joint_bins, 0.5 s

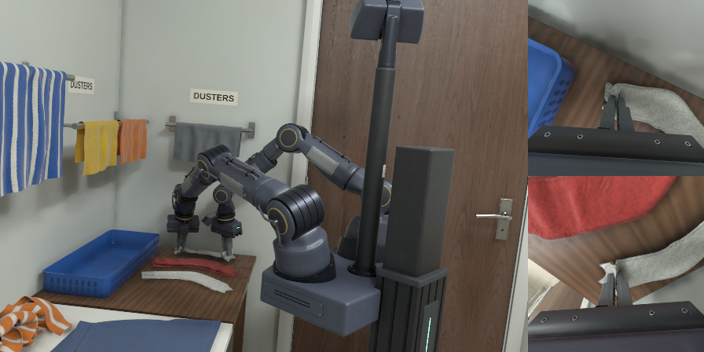R joints -25 70 -15 70 -19 51 -63, 567 -61 33, 2 -18 -98, 100 8 1, 3. L joints -8 79 3 43 -20 43 -13, 717 35 34, 30 -18 -94, -52 -85 0, 4. Torso joints 539. Base. Camera -678 1130 552, 67 -73 -13, -73 -68 8

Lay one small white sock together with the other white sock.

106 107 130 144 130 142 142 0 132 84 127 181 128 119 128 11 128 128 128 128
